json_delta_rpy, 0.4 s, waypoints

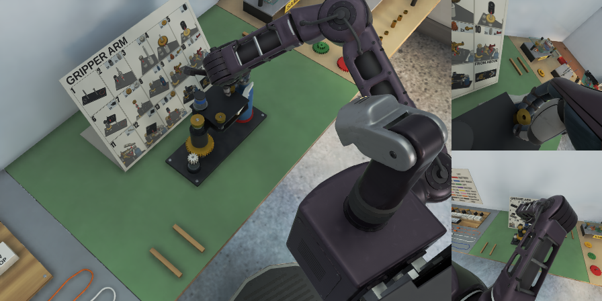R 540 -48 177, -1 0 -100, 65 -76 0, 19, tips 12 23 104, 20 55 105, 6 54 105, -9 35 48, -18 35 43. Base. Camera -76 314 1022, 46 -26 -85, -49 -87 0

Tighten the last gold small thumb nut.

{"arm": {"position": {"x": 0.0, "y": 0.0, "z": 2.0}, "rotation": {"roll": -0.1, "pitch": 0.3, "yaw": -0.1}, "grip": 0.05, "thumb": {"thumb_x": 3.1, "thumb_y": 11.5, "thumb_z": -3.0}, "index": {"index_x": -0.9, "index_y": -4.7, "index_z": -1.3}, "middle": {"middle_x": -0.7, "middle_y": -5.7, "middle_z": -1.9}, "ring": {"ring_x": -0.1, "ring_y": 0.1, "ring_z": 0.0}, "little": {"little_x": 0.3, "little_y": 0.0, "little_z": -0.2}}, "base": {"forward": 0.1, "left": 0.0, "turn_left": 0.0}}
